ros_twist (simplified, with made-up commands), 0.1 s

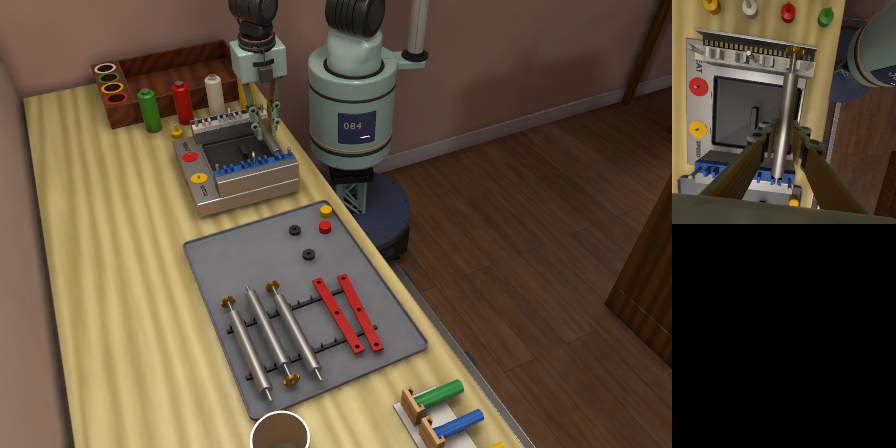R 396 -290 123, 0 0 -100, -29 96 0, 25. Base. Camera 1701 -249 980, -73 8 -68, 11 99 0

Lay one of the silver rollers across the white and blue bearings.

twist: {linear: {x: 0.000, y: -0.001, z: -0.009}, angular: {x: 0.00, y: 0.00, z: 0.00}}
gripper: {position: 0.035}
cmd_vel: {linear: {x: 0.000, y: 0.000}, angular: {z: 0.00}}
